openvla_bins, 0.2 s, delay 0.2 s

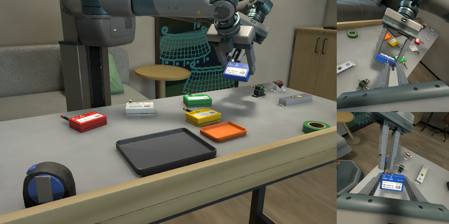R 228 -142 956, 35 53 77, 83 20 -52, 79. L 222 -182 989, -45 81 -37, -88 -47 2, 22. Camera 1095, 0 -94 -34

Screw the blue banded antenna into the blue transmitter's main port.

128 128 128 128 128 128 130 128 128 128 129 127 129 0
